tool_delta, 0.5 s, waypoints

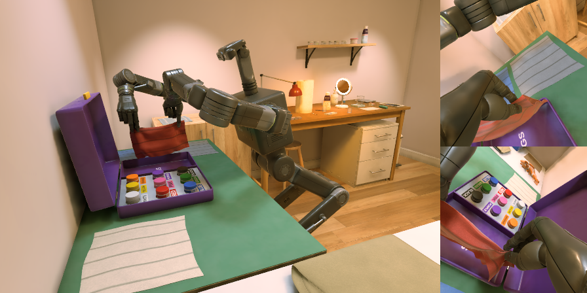R -366 248 1054, -1 100 0, 32 0 -95, 0, tips 17 39 125, 26 51 126, 4 49 125, -10 43 56, -22 42 51. L -193 248 1111, 0 100 0, 31 0 -95, 0, tips 15 -41 126, 17 -55 127, 7 -45 62, -10 -43 56, -22 -42 51. Base. Camera 440, -1 31 95, 100 4 0

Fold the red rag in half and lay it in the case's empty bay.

R491403504500501501500t501526489i494487494m501489494r500500500l501499501 L491404504500500500501t502475490i504527488m500500501r500500500l501501501 B500500500
